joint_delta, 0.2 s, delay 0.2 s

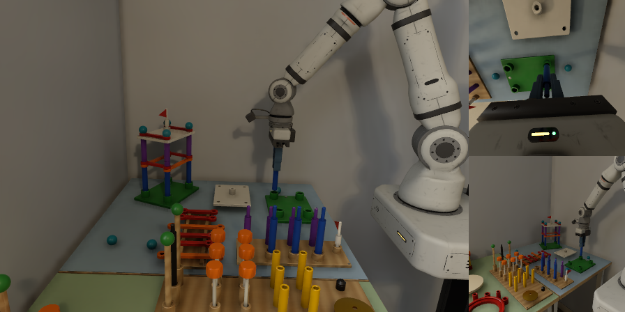R joints 18 17 124 0 39 -19, 456 -125 110, 0 0 -100, 3 -100 0, 15. Torso joints 404. Camera 585 856 433, 0 -96 -29, -100 -1 4

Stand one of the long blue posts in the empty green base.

R500505503500492500485
